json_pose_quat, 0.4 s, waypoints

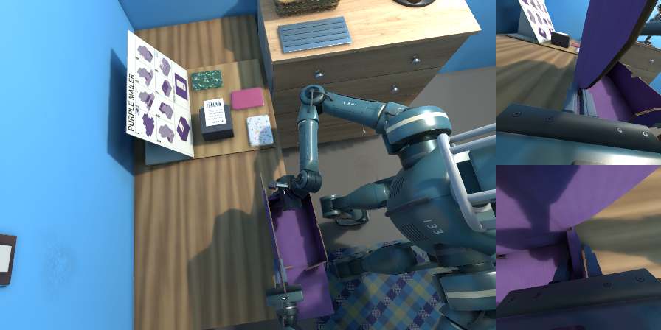R 467 -128 808, 48 1 -88, 4 -100 1, 24. L 495 82 835, 0 -99 -12, -100 0 1, 7. Base. Camera 546 102 1822, -1 -35 -94, -99 15 -5
{"right": {"position": [0.467, -0.128, 0.808], "rotation": [0.000, 0.969, 0.019, 0.248], "gripper": 0.024}, "left": {"position": [0.495, 0.082, 0.835], "rotation": [0.470, 0.535, -0.526, 0.465], "gripper": 0.007}, "base": [0.000, 0.000, 0.000]}

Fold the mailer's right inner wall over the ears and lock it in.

{"right": {"position": [0.467, -0.127, 0.811], "rotation": [-0.003, 0.966, 0.018, 0.257]}, "left": {"position": [0.496, 0.083, 0.833], "rotation": [0.469, 0.537, -0.526, 0.465], "gripper": 0.006}}
